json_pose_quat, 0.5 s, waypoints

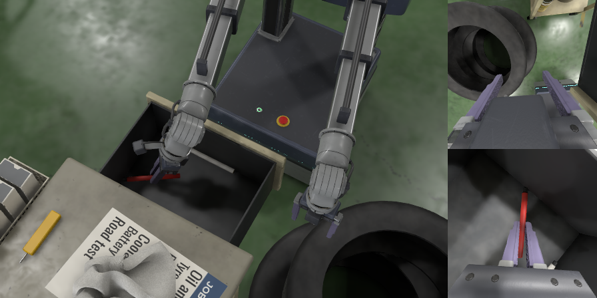R 829 -42 833, 19 -32 -93, -83 -56 3, 10. L 746 345 816, 0 0 -100, 0 -100 0, 80. Camera 1315 418 2174, -42 -23 -88, -49 87 0
{"right": {"position": [0.829, -0.042, 0.833], "rotation": [0.101, 0.868, -0.460, 0.161], "gripper": 0.010}, "left": {"position": [0.746, 0.345, 0.816], "rotation": [0.000, 1.000, 0.000, -0.001], "gripper": 0.080}}

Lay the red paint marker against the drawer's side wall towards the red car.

{"right": {"position": [0.808, -0.065, 0.834], "rotation": [0.059, 0.968, -0.162, 0.182], "gripper": 0.000}, "left": {"rotation": [0.000, 1.000, 0.000, 0.000]}}
